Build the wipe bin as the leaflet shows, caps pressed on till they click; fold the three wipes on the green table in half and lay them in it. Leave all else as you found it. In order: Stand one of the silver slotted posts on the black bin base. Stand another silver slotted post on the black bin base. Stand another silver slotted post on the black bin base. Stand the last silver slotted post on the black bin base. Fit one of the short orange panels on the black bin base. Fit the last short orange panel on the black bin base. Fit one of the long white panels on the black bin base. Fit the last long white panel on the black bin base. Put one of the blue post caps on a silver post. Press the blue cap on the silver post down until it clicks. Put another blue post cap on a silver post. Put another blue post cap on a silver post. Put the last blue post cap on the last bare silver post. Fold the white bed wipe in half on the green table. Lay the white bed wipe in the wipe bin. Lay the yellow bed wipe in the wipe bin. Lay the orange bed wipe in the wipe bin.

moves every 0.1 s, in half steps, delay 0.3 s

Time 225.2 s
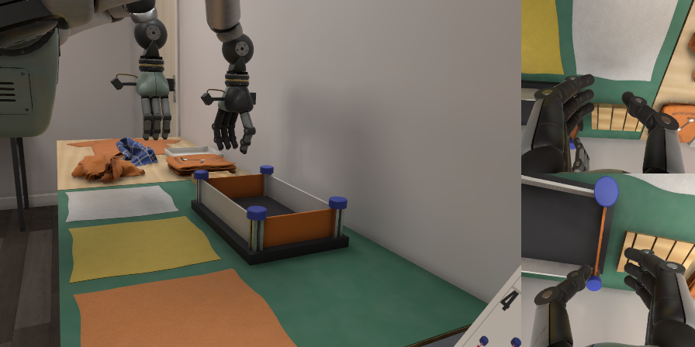C513 R484543505500600500435500576046t500467645i523531647m500531646r477531647e480451433 L430536505499600501456499590040t500529645i523473647m500472647r477473646e390453561

B477509500
hold
hold
hold
hold
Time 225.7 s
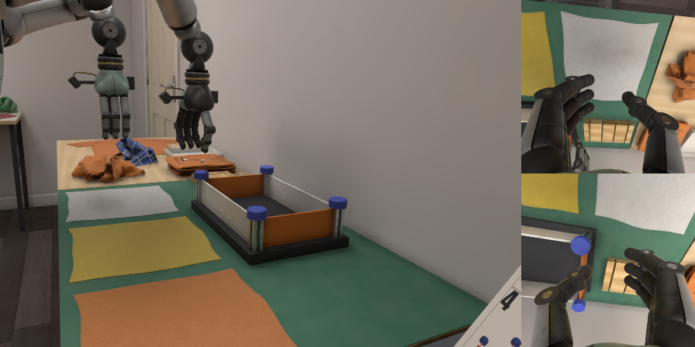C513 R463543503501600500435500576046t500467645i523531647m500531646r477531647e457452431 L410536503499600500457499590040t500529645i523473647m500472647r477473646e367453559

hold
hold
hold
hold
R500500497r500499500
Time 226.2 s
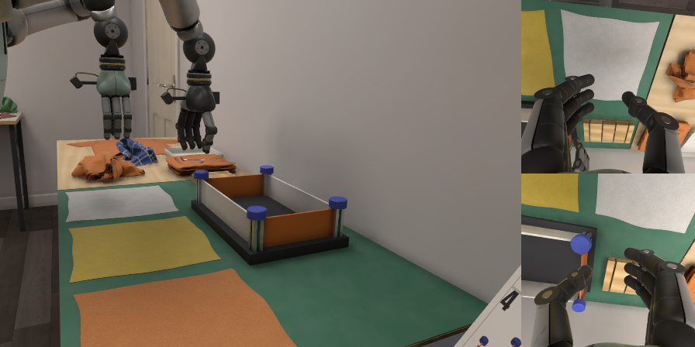C513 R464543503500600500435500576046t500467645i523531647m500531646r477531647e457451431 L411536504499600500456499590040t500529645i523473647m500472647r477473646e367453559

R494498495500496500500t500502500i500499500m500499500 L499500501500504500500t500502500i500498500m500498500r500498500
R487498491500490500500t500506499i500497499m500497499r500497499 L495502506500512500500
R477498487500480500500t500501500i500499500m500499500r500499500 L492508512500522500500t500502500r500498500
R468500482500472500500 L491512516500532500500
R465502479500470500500r500501500 L490512520500536500500e475508507
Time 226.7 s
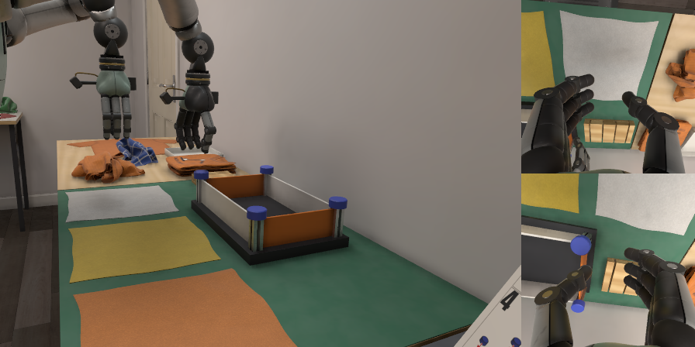C513 R463543503500600500434500575045t500468645i523531647m500530646r477530647e457451431 L411537504499600500459499591041t500530645i523472647m500471647r477472646e366453559

R465502479500470500500 L490512520501536499500e475502504
R465500479500470500500 L491512519501536499500e475498504
R465500479500468500500 L491514519500536500500e473494503
R465502479501468501500 L493514520500536500500e473492503
R465502479501470501500 L493514520501536499500e478502504
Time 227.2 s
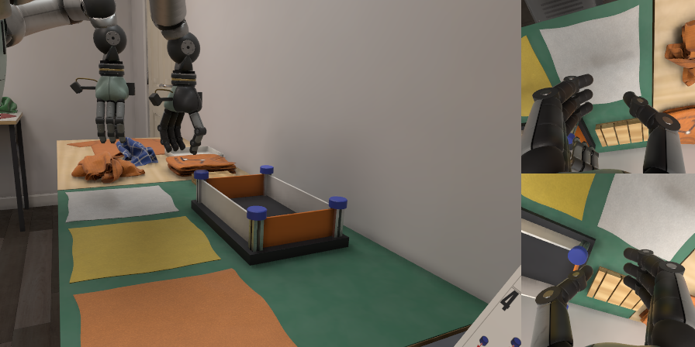C513 R455544499500600500417500555043t500469645i523530647m500530646r477529646e458449428 L408540510499600500488500599043t500531645i523471647m500470647r477471646e361456561

R466504480500470500500 L492514517501534499500
R465506482500468500500 L491516516500534500500
R465510482500468500500 L491516516500536500500
R466512480500470500500 L494516513500536500500
R465516479499470501500 L495520512500536500500
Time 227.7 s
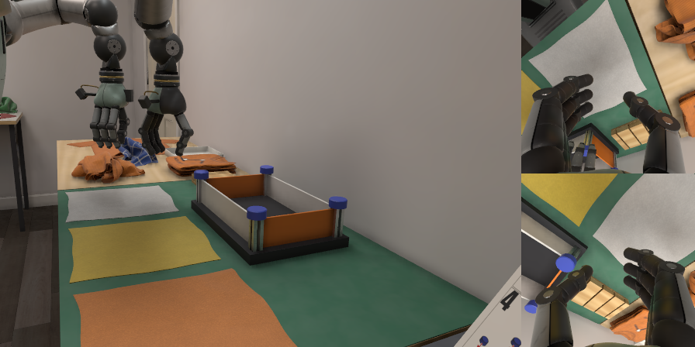C513 R446545494500600500404500529043t500469645i523530647m500530646r477530646e459446425 L406545515500600500521500598043t500531645i523471647m500470647r477471646e354456562

R465520479500470503500 L495522512500536500500
R464526481500470503500 L493524510500536500500
R465528482500470503500 L495526509500536500500
R465528482499468501500e492504512 L496528507500536503500
R466528480500470500500e491502510 L496528504500534503500
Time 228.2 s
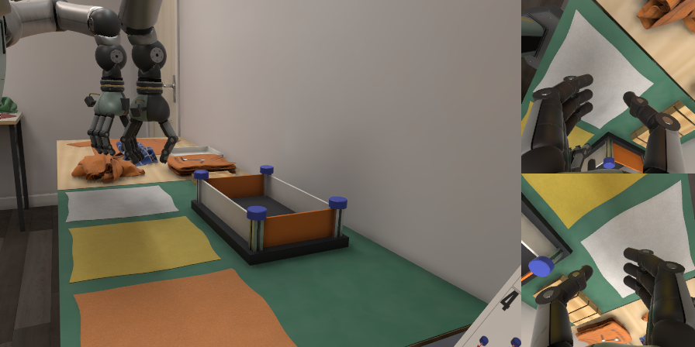C513 R436550489499600500400499500043t500469645i523530647m500530646r477530646e459446425 L405550519499600499553501585043t500531645i523471647m500470647r477471646e350461563

R468528482501470501500 L499526501500534500500e504504501
R469528483500470503500 L499526501500536500500
R472528486500470503500 L499524501499536501500
R477532487501472501500 L499528501499534501500
R482544490500484500500 L499542501500524500500
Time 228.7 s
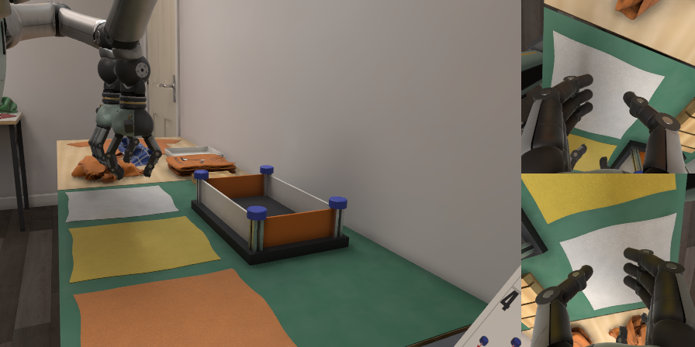C513 R427558485497600499404497471043t500469645i523530647m500530646r477530646e458447427 L404558522498600499578503563043t500531645i523471647m500470647r477471646e351464564

R487554491 L497554500500512500500
R491546495 L497548500
R497528497 L499532499
R497512497 L500514497
hold
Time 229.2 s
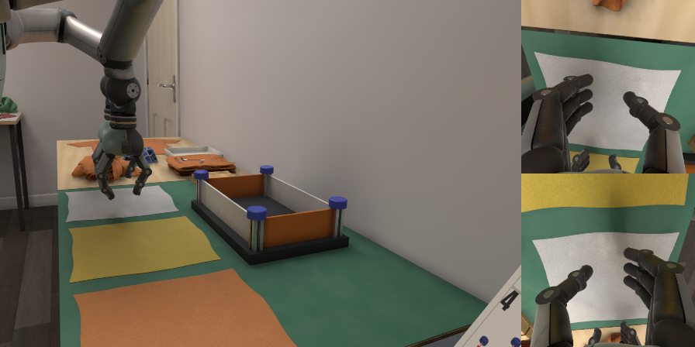C513 R422570483497600498410496456043t500469645i523530647m500530646r477530646e457453431 L403570522496600498590504544043t500531645i523471647m500470647r477471646e354468565

hold
hold
L499498499
hold
hold
L500496497
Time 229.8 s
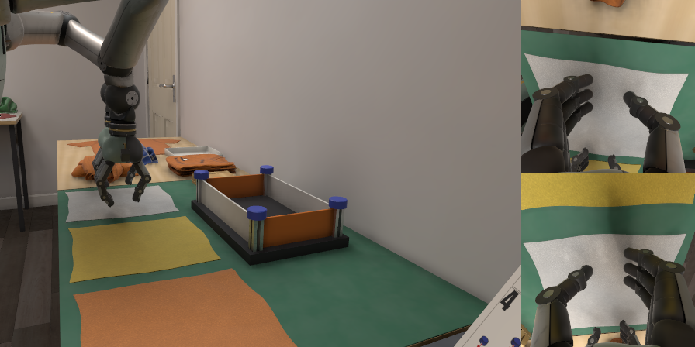C513 R422573483497600498410496457043t500469645i523530647m500530646r477530646e457456433 L404573522496600498590504544043t500531645i523471647m500470647r477471646e355471565

hold
hold
hold
R501510490 L497510494
R502522486 L494520492
R502524489 L495522493
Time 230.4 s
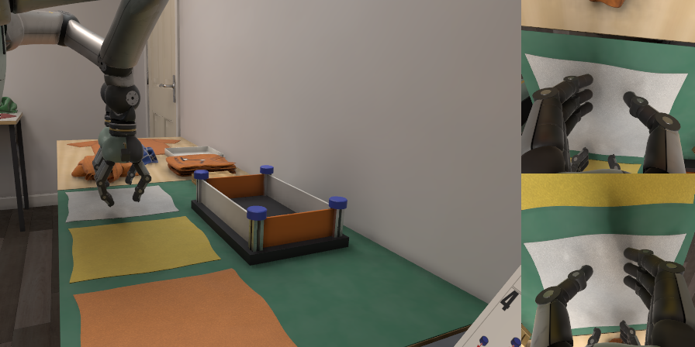C513 R422573483497600498410496457043t500469645i523530647m500530646r477530646e457456433 L404573522496600498590504544043t500531645i523471647m500470647r477471646e354471565

R501520496 L498518496
R500514497 L497514497e506502500
R497510497e504516501 L499508499
R497506497 L499506499
hold
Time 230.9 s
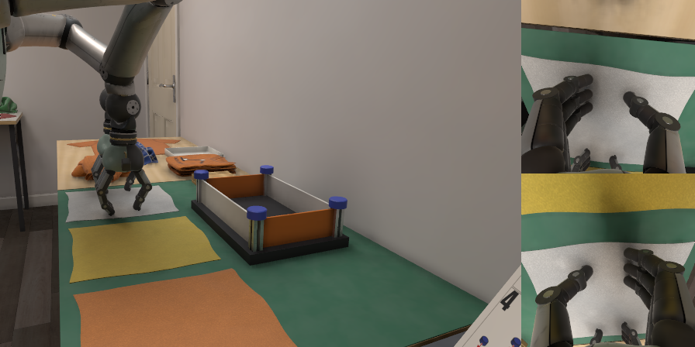C513 R423578481497600498410496457043t500469645i523530647m500530646r477530646e458459433 L403578521496600498590504544043t500531645i523471647m500470647r477471646e356473565

hold
Rt500503500i500497500m500497500r500497500 Lt500497501i500504500m500504500r500503501
Rt500504500i500495500m500495500r500495500 Lt500496501i500506500m500506500r500505501
Lr500505500
Ri500495500m500495500r500495500 Lt500495500i500506500m500506500r500506500
Rt500504500i500494499m500495500r500496500 Lt500495500i500506500m500506500r500506500
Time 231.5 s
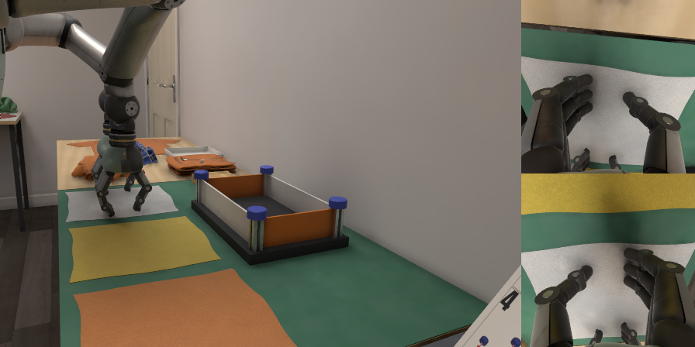C513 R423578481498600499410497457043t500469644i523530647m500529646r477529646e458461433 L403578522497600499590503544042t500530645i523471647m500471647r477471647e356472565

Rr500496500 Lt500499500i500506500m500506500r500506500
Rm500495500r500496500 Li500506500m500506500r500506500
Rt500504500i500495500m500496500r500496500 Li500506500m500506500r500506500
Rt500504500m500496500r500496500 Li500507500m500506500r500506500
Ri500496500m500495500r500496500 Li500502499m500506499r500506499
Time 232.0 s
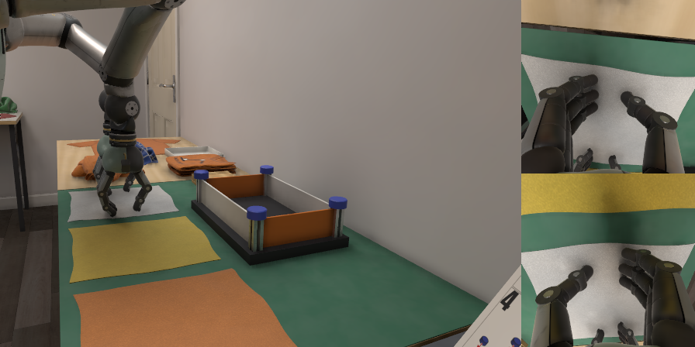C513 R423578481498600499410497457035t500470645i523526646m500522646r477522646e458461433 L403578522497600499590503544030t500527645i523477647m500480647r477479647e356472565

Rt500505500i500495500r500496500 Lm500506500r500507499
Rm500495500r500496500 Lm500505500r500506500
Ri500496500m500495500r500496500 Lm500505500r500505500
Rt500505500i500495500m500495500r500496500 Li500501500m500506500r500505500
Ri500495500m500495500r500496500 Lr500506500
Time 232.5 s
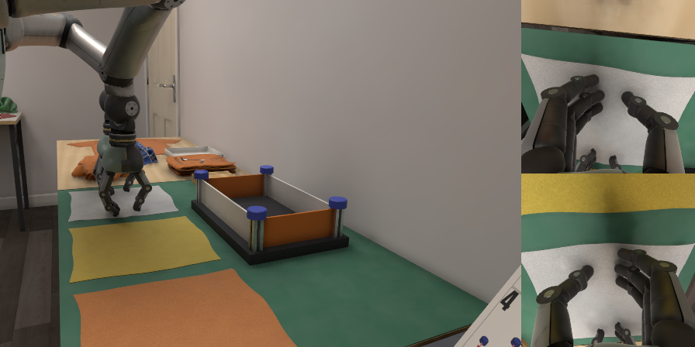C513 R423578481498600499410498457028t500470645i523521646m500516646r477517646e458461433 L403578521497600499590504544022t500528645i523479647m500488647r477487647e356472565

Ri500495500m500495500r500496500 Lm500507500r500506500
Rt500506500i500495500m500495500r500495500 Lm500501499r500504499
Ri500495500m500495500r500495500 Lt500487496i500507498m500508496r500508496
Ri500494500m500495500r500495500 Lt500474490i500514495m500514493r500514493
Ri500494499m500495500r500495500 Lt500467485i500518493m500518491r500518491
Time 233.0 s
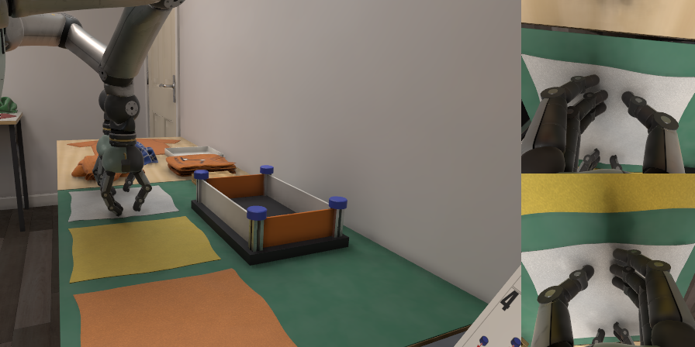C513 R423578481498600499410498457021t500471645i523515647m500509647r477511646e458461433 L403578521497600498590504544019t500529645i523479647m500493648r477492648e356472565

Rt500507499i500498499m500495500r500495500 Li500517494
Rr500495500 Lt500480490i500512496m500514494r500509496
Rt500507499r500496500 Lr500505499
Lt500482491i500504500m500517493
Lt500482490i500503500m500518492r500502500
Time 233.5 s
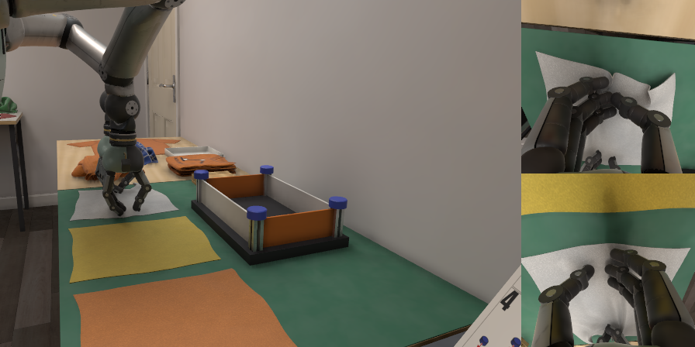C513 R423578481498600499410498457013t500471646i523511647m500502647r477504647e458461433 L403578522497600498590504544000t500511640i523494641m500500644r477509639e356473565

Lt500481490i500504500r500502500
Li500504499
Lt500480490
Rt500507498i500497499m500497499r500497499 Lt500480489
Rt500520493i500491496m500491495r500491495 Li500503499
Rt500531486i500485493m500485492r500485492
Rt500532484i500485493m500486491r500486491
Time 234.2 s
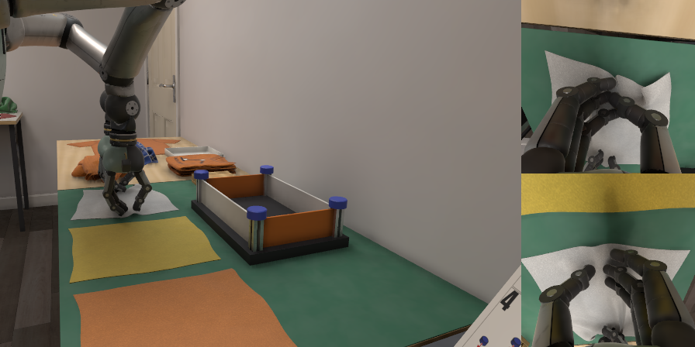C513 R423578481498600499410498457010t500472646i523512647m500500647r477500647e458461433 L403578522497600498590504544000t500509640i523501641m500499646r477515639e356473565

Rt500528486m500486492r500491495 Li500504498
Ri500495498r500497498 Lt500480489
Rt500518491i500497500 Lt500508504i500491505m500501500r500485508
Rr500500501 Lt500504504i500494506
Rt500517491i500498500
